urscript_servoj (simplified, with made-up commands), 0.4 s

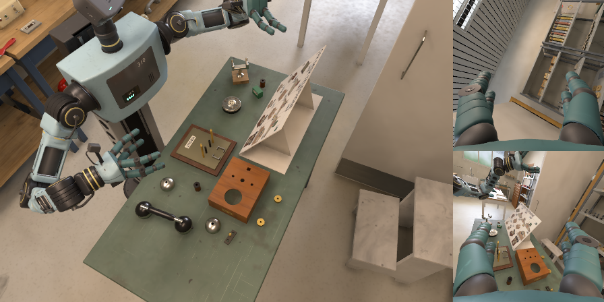R joints 9 53 22 124 131 -68 34, 398 -194 1237, 25 96 -7, 93 -22 29, 112, tips 19 -66 131, 19 66 131, -19 66 131, -19 -66 131. L joints 42 67 -2 133 31 -36 65, 486 247 1447, 84 -30 45, 35 -33 -88, 112, tips 19 66 131, 19 -66 131, -19 -66 131, -19 66 131. Torso joints 709. Base. Camera 877 -399 1953, -36 39 -85, 78 62 -5
right: servoj([0.1566, 0.9323, 0.3877, 2.1569, 2.2828, -1.1928, 0.5971])
right: rq_move(0)
right: set_thumb([0.019, -0.066, 0.131])
right: set_index([0.019, 0.066, 0.131])
right: set_middle([-0.019, 0.066, 0.131])
right: set_ring([-0.019, -0.066, 0.131])
left: servoj([0.7328, 1.1715, -0.0282, 2.3224, 0.5375, -0.6209, 1.1389])
left: rq_move(0)
left: set_thumb([0.019, 0.066, 0.131])
left: set_index([0.019, -0.066, 0.131])
left: set_middle([-0.019, -0.066, 0.131])
left: set_ring([-0.019, 0.066, 0.131])
set_torso([0.709])
set_base([0.000, 0.000, 0.0000])

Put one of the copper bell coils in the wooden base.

right: servoj([0.1518, 0.9293, 0.3893, 2.1581, 2.2814, -1.1943, 0.5942])
left: servoj([0.8503, 1.4748, -0.3280, 2.2750, -0.2982, 0.2793, 0.5031])
set_torso([0.711])
set_base([0.000, 0.000, 0.0001])
